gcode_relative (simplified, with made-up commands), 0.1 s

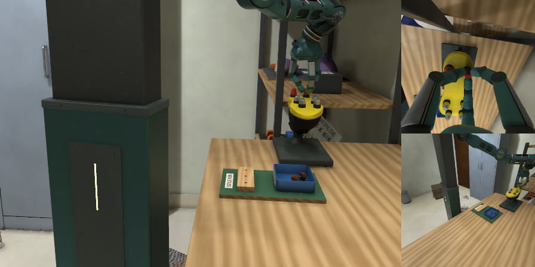R 487 -367 1014, 7 -7 -99, -16 -99 6, 13, tips 0 -15 153, 13 7 153, -13 7 152. Base. Camera -880 -432 1207, 93 28 -25, 29 -96 1

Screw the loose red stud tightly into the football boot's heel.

G91 G1 X-0.1 Y-0.2 Z0.3 A0.2 B-0.2 C-0.5 S7.5
M100 (thumb) 0.0 -2.0 -0.3
M100 (index) -1.4 -1.0 0.1
M100 (middle) 1.3 -1.3 0.1
